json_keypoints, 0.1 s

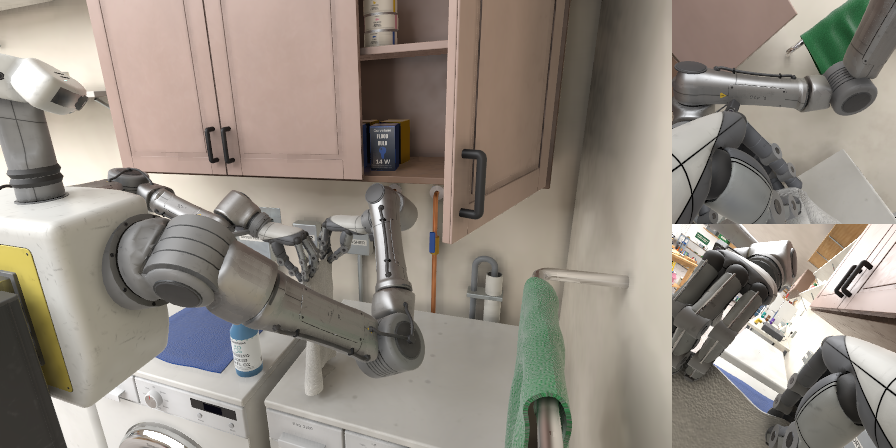R 591 -203 327, 0 48 -88, 6 88 48, 1, tips 16 34 133, 23 52 135, 7 52 136, -11 51 131. L 469 -201 326, 0 -38 -92, -5 92 -38, 5, tips 17 -40 134, 26 -59 136, 6 -63 136, -12 -62 132. Camera -328 -644 754, 87 38 -32, 39 -92 -5
{"right": {"points": [591.2, -260.5, 432.3, 590.8, -212.8, 321.7, 592.1, -193.9, 331.9], "thumb": [16.0, 34.2, 133.2], "index": [23.0, 51.8, 134.9], "middle": [6.7, 51.9, 135.6], "ring": [-11.1, 51.1, 131.4]}, "left": {"points": [468.9, -155.7, 436.7, 468.2, -190.1, 321.1, 469.5, -212.8, 330.4], "thumb": [16.8, -40.1, 133.9], "index": [26.4, -58.7, 136.4], "middle": [6.3, -63.2, 135.6], "ring": [-11.5, -62.1, 131.6]}}

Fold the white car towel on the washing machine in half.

{"right": {"points": [591.5, -260.2, 432.4, 591.1, -211.9, 322.1, 592.3, -194.4, 331.6], "thumb": [16.7, 51.6, 127.3], "index": [20.9, 38.8, 129.3], "middle": [5.6, 44.6, 132.3]}, "left": {"points": [468.4, -155.2, 436.8, 467.9, -191.8, 322.2, 469.0, -210.3, 329.8], "thumb": [18.9, -61.1, 125.9], "index": [21.8, -43.8, 130.5], "middle": [5.8, -57.1, 133.0], "ring": [-11.3, -59.1, 130.7]}}
